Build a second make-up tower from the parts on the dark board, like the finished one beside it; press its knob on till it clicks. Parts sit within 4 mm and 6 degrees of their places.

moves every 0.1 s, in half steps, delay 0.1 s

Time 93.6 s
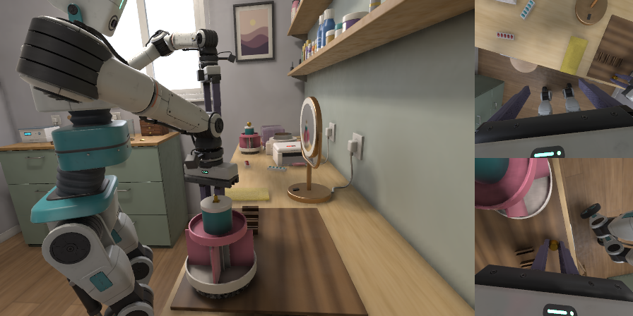C514 R482580392500600500411500546024e445485331 L477519481500600500532500405128e425442535

R504408484
R505408472
R507414454
R509422439
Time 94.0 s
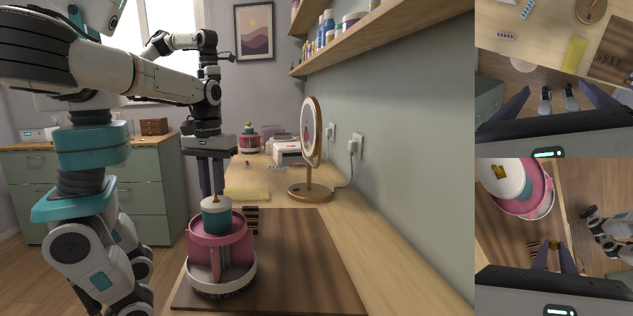C514 R483560387500600501411500546024e437484326 L477519481500600500532500405128e425442535

R511432429
R513440423
R514444420
R512446419
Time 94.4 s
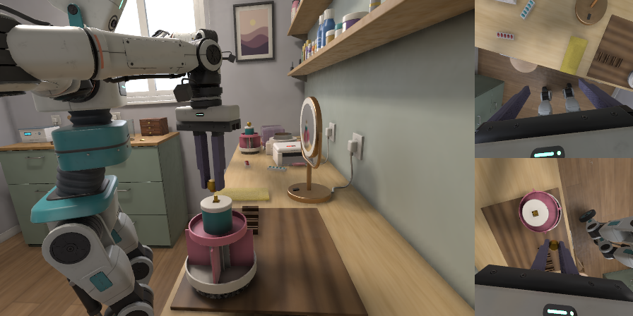C514 R485545371500600501411500546024e427485322 L477519481500600500532500405128e425442535

R514454422e476510495
R511470429e482512497
R507498454e488508497
R505518483e492506499
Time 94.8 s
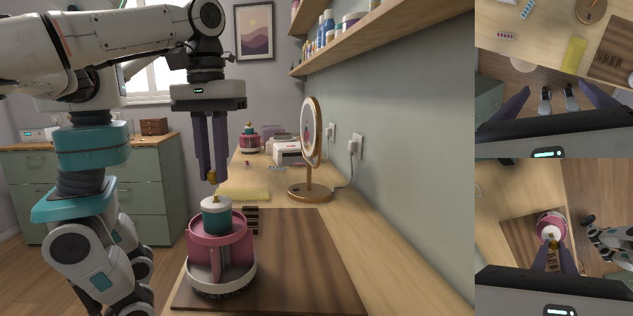C514 R488537357500600501411499546024e423487321 L477519481500600500532500405128e425443535

R501518496e496502499
hold
hold
hold
